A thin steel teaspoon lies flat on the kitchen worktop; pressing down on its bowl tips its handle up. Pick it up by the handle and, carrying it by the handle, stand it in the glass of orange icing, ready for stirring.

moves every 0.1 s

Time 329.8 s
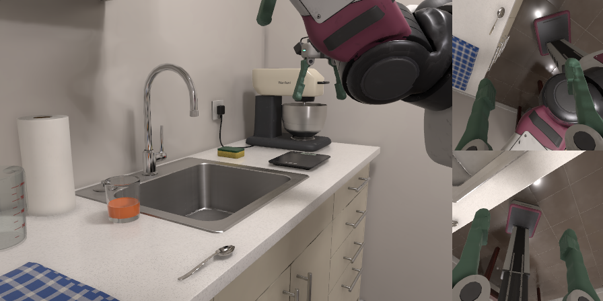C512 R558518480500600500598500521100e605476444 L529486387500600500598500521100e499450339

hold
hold
L500501503500499499500
L501504507500497497500
L501506512500496494500
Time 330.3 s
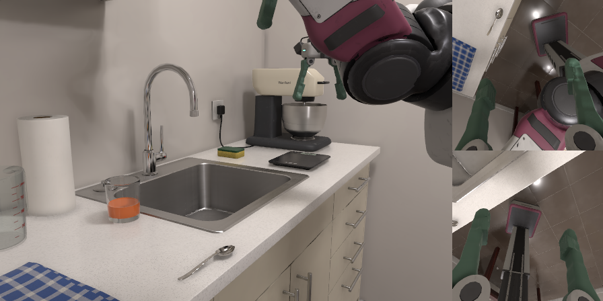C512 R558518480500600500598500521100e605476444 L529487389503600500597497524100e498450340

L501509517499494492500
L501512521499492491500
L501515524499490489500
L501518526498487487500
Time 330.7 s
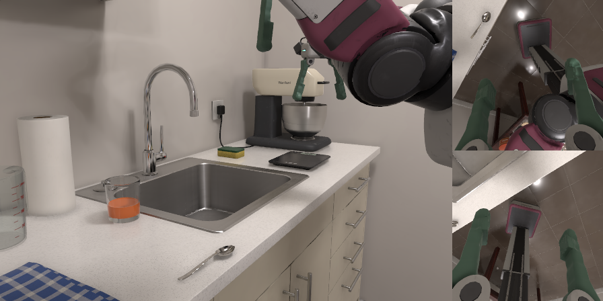C512 R558518480500600500598500521100e605476444 L530493399519598499591483537100e494452346

L499522528498484486500
L498526530497481485500
L496530530496478484500
L493534529496476484500
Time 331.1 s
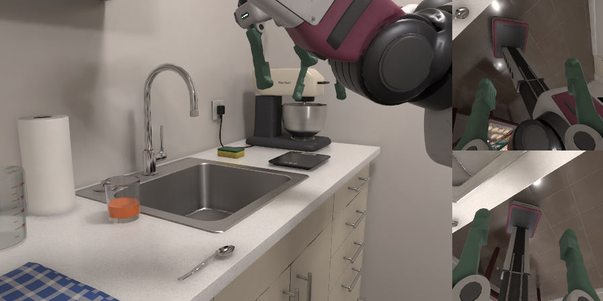C512 R558518480500600500598500521100e605476444 L528506412542591502569467564100e488458353

L490538528495473485500
L486542524494471486500
L483546520493469487500
L480550515492468488500
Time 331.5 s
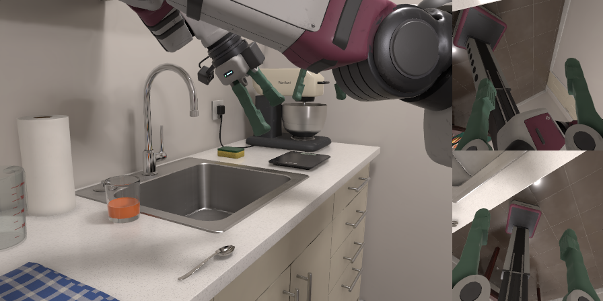C512 R558518480500600500598500521100e605476444 L522525421557581515527464590100e481471354

L476552508490467490500
L474553501490467492500
L472553494490467493500e497525482
L471552487489468495500e500519481
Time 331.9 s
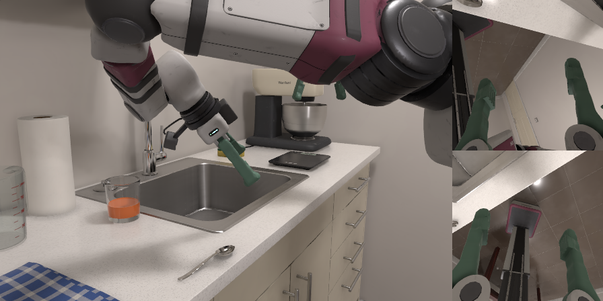C512 R558518480500600500598500521100e605476444 L510548420556577531475479595100e479483348

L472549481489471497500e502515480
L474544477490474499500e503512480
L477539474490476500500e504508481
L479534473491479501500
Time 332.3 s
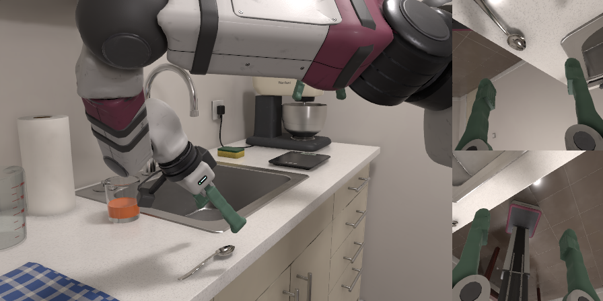C512 R558518480500600500598500521100e605476444 L499567409544581539440494580100e480490339

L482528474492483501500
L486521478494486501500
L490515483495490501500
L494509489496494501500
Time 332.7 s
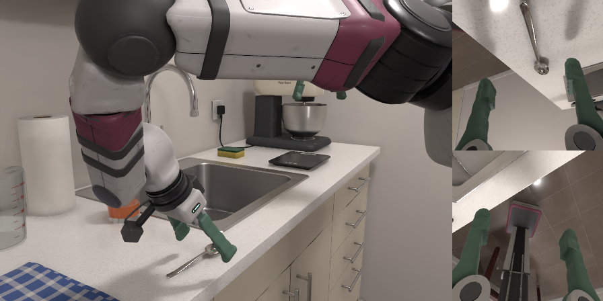C512 R558518480500600500598500521100e605476444 L493576400536584540426500567100e482492333

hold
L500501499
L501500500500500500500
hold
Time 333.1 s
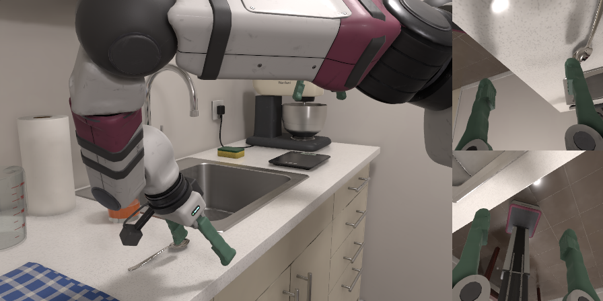C512 R558518480500600500598500521100e605476444 L493576400535585540425500566100e482492332

hold
hold
L493497504500500501460
L484495508499501501460
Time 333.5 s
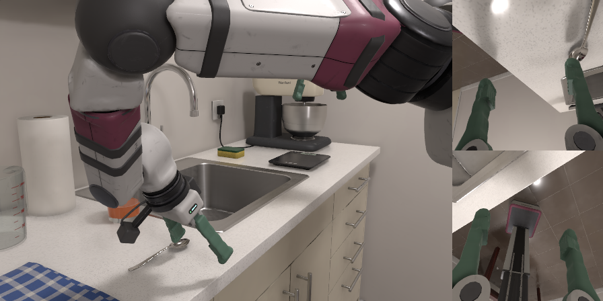C512 R558518480500600500598500521100e605476444 L491576401535585539425500566100e482491333

L475495511498501501460
L467496513498501502500
L464500512498501503500
L467504510497500504460
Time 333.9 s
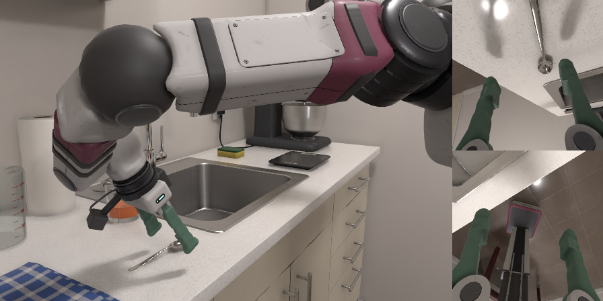C512 R558518480500600500598500521100e605476444 L476575406533587536426500567081e481502335

L476507507497499503460
L486507504497499502460
L494504502498499501460
L498501500500499501461
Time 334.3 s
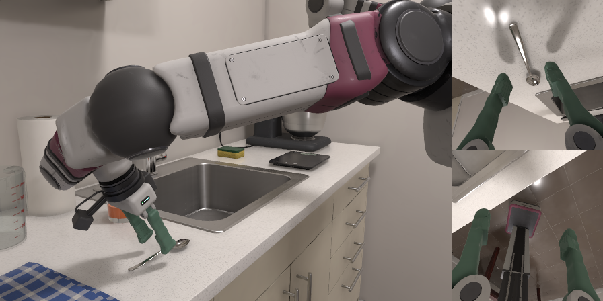C512 R558518480500600500598500521100e605476444 L471577407531589534425501566045e481511339

hold
hold
hold
hold
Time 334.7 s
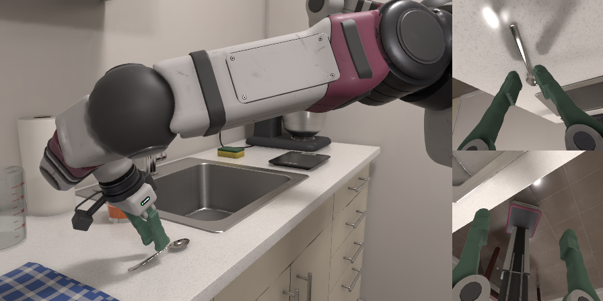C512 R558518480500600500598500521100e605476444 L470577407530589534425500566020e481511338

L500501501
L500503500
L500504500
L500505500500501500500
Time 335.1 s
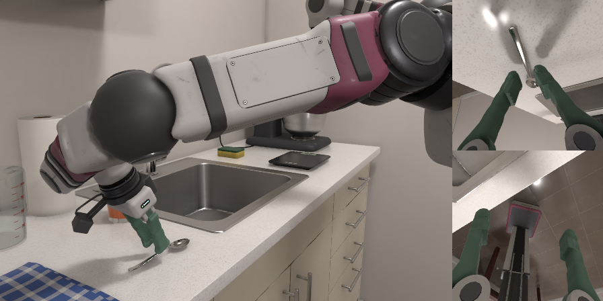C512 R558518480500600500598500521100e605476444 L470579407530589534425500566020e481512339

L500505500
L500505500
L500505500
L500505500
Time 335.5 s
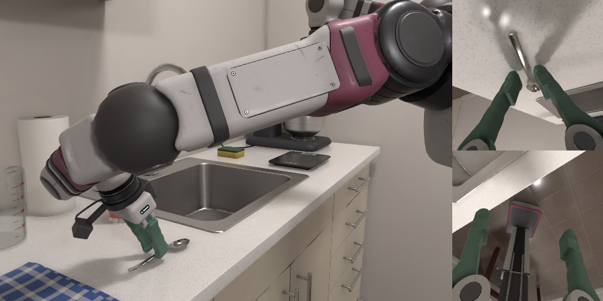C512 R558518480500600500598500521100e605476444 L470581407530589534426500567020e482515339

L501505500
L501505500
L500506500
L500506500
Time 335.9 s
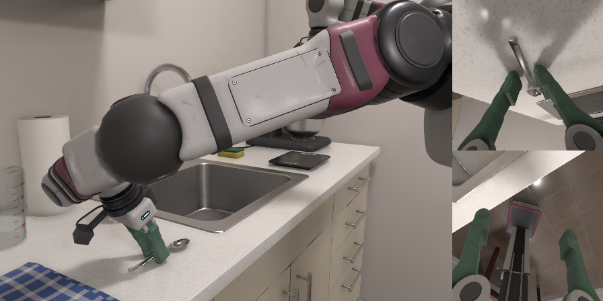C512 R558518480500600500598500521100e605476444 L470584407530589534426500567020e482518339

L500505500
L500500500
hold
hold
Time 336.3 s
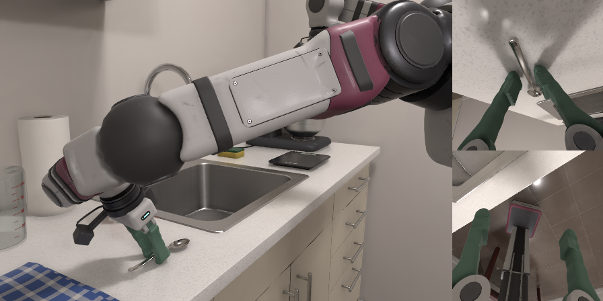C512 R558518480500600500598500521100e605476444 L470584407530589534426500567020e482518340

hold
hold
hold
L500502500
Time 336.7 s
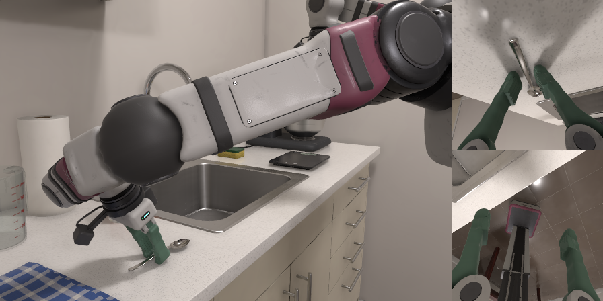C512 R558518480500600500598500521100e605476444 L470584407530589534426500567020e482518340

L500504500500500500480
hold
hold
hold
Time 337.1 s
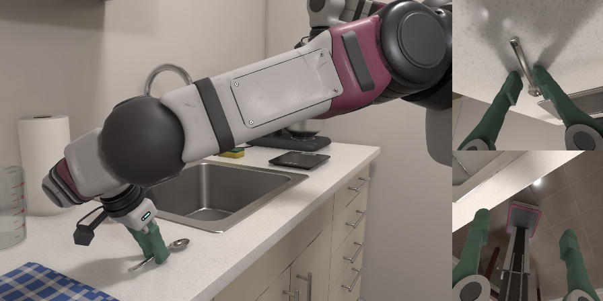C512 R559518480500600500598500521100e605476444 L471584407531589534426500567014e483518340

hold
hold
hold
hold
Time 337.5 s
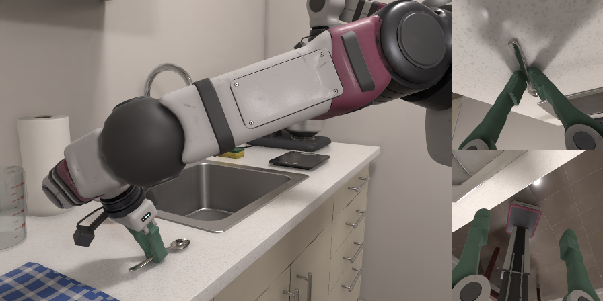C512 R558518480500600500598500521100e605476444 L471584407531589534426500567006e483518340

hold
hold
L499497501
L498490502500500501500
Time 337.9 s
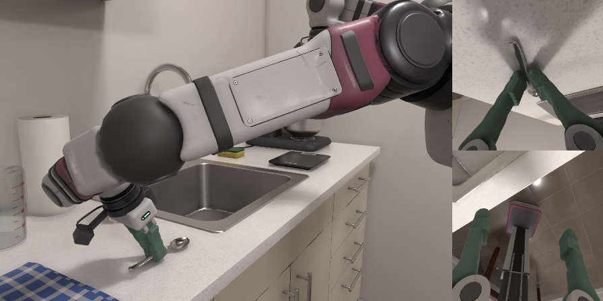C512 R558518480500600500598500521100e605476444 L470583407530589534426500567005e482518339

L496481506500504503500
L493476509500508506500
L490476513500511509500
L487479516501512511500
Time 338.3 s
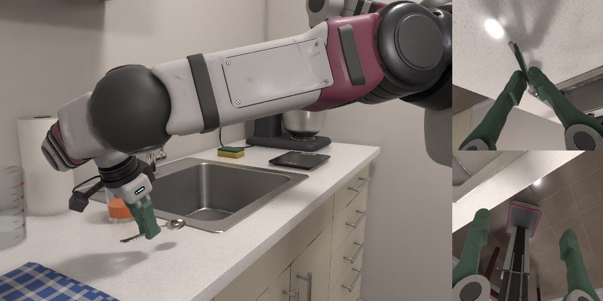C512 R558518480500600500598500521100e605476444 L466573412524592530435492576005e480511343

L485481518501513512500
L484482519500513513500
L484482518500513513500
L485482518500513513500
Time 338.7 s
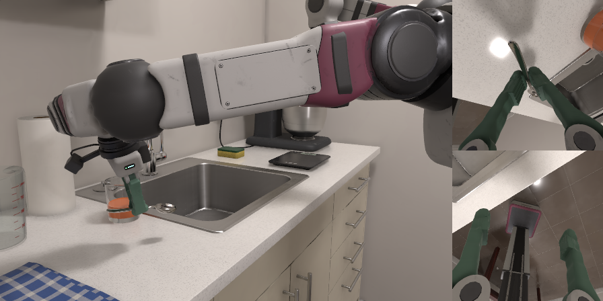C512 R558518480500600500598500521100e605476444 L459565420512596527455481587005e478509350

L486481518500512514500
L486481518500512514500
L486481519500513514500
L486481519500512513500
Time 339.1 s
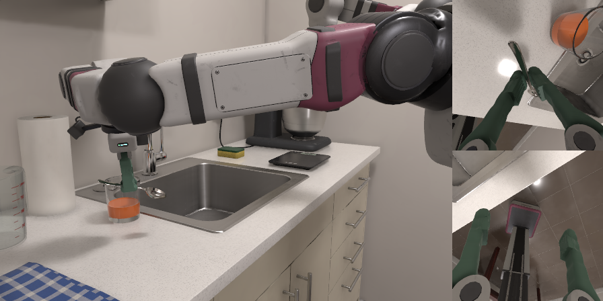C512 R558518480500600500598500521100e605476444 L453557428497597526477474594005e477508358

L486481519500512514500
L486481519500512514500
L487481520499512514500
L488482520499511514500
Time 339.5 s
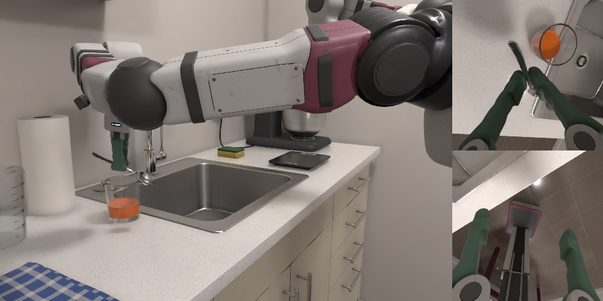C512 R558518480500600500598500521100e605476444 L447549437482595527501473596005e476508367

L489484521499511515500
L488485521498512515500
L489486521498511514500
L489488522498511514500
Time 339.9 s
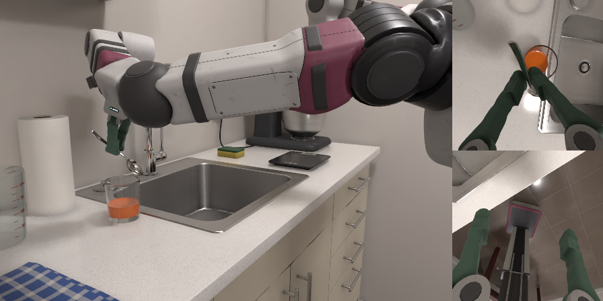C512 R558518480500600500598500521100e605476444 L442542447467590528523478595005e477509375

L490491522497511515500
L491494521496510515500
L492498520495510514500
L493501519495509513500
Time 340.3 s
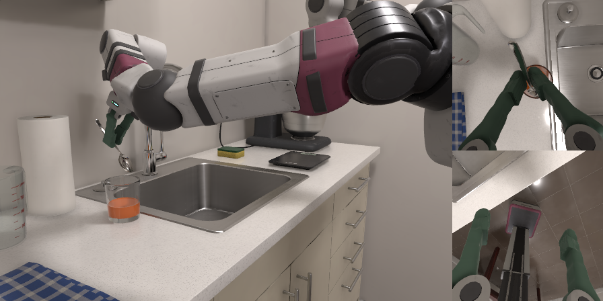C512 R558518480500600500598500521100e605476444 L437541456453583529541492591005e480511384

L495503514496506510500
L497503508497504507500
L499502503498502504500
L500500501
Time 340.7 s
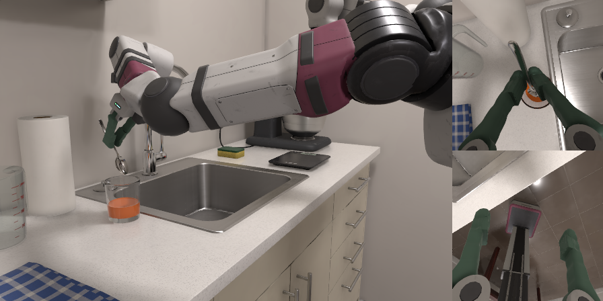C512 R558518480500600500598500521100e605476444 L436542459447580528546500589005e481514388

hold
hold
L502506498
L504514497
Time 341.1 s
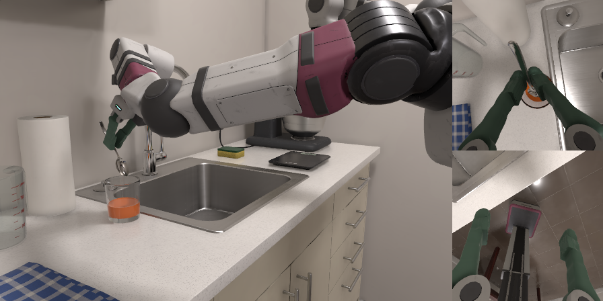C512 R558518480500600500598500521100e605476444 L437544459447580528546500589005e482514388

L505523497
L505529497500501500500
L503531498
L502529499
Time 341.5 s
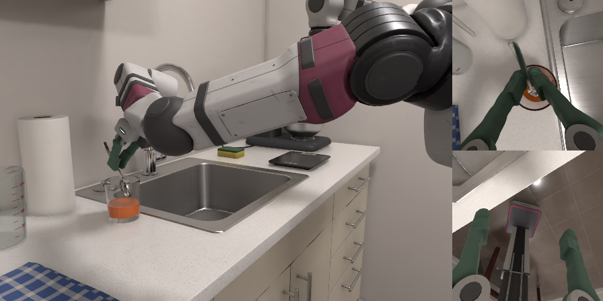C512 R558518480500600500598500521100e605476444 L438556458447580528547500588005e483521385

L501525499
L501521499
L501514499
L501508500
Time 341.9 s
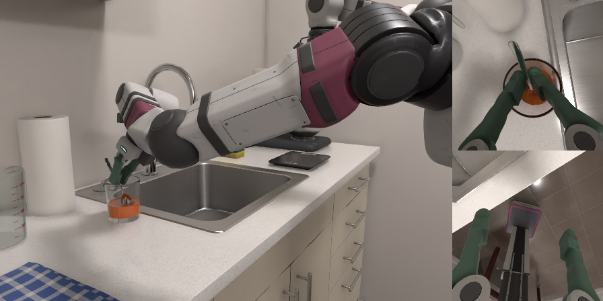C512 R558518480500600500598500521100e605476444 L438564458447580528547500588005e484525385

L500504500
hold
hold
hold
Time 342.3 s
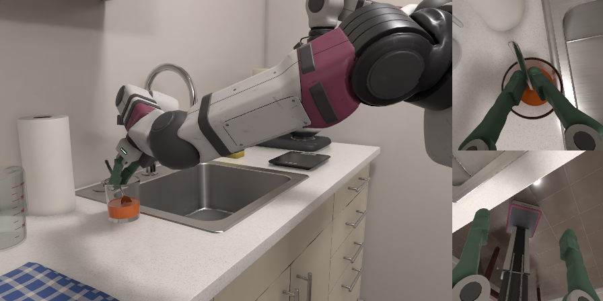C512 R558518480500600500598500521100e605476444 L438565458447580528547500588005e485526385

hold
hold
L501499500
hold
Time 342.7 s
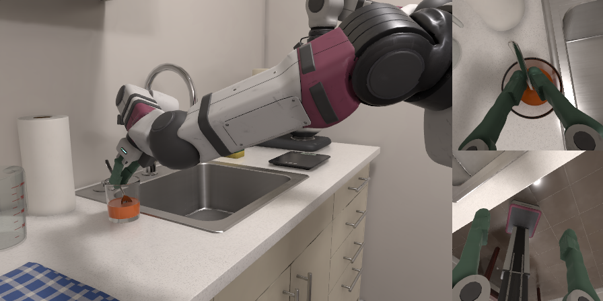C512 R558518480500600500598500521100e605476444 L438565458447580528547500588005e485526385

hold
L500499499500500500510
L500499499500500500509
hold
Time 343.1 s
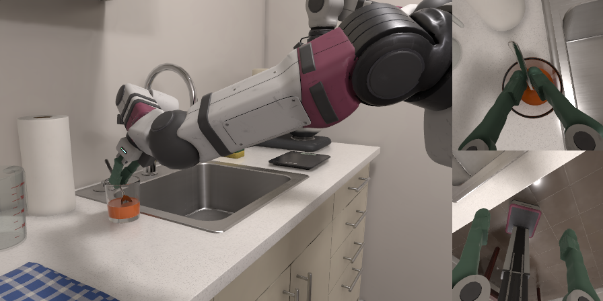C512 R558518480500600500598500521100e605476444 L438565458447580528547500588005e485526385

hold
hold
hold
hold
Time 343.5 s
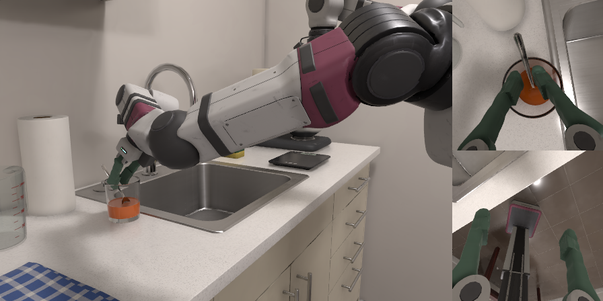C512 R558518480500600500598500521100e605476444 L438565458447580528547500588015e485526384

L502496499
L504490498
L507482497
L510476495500500500540
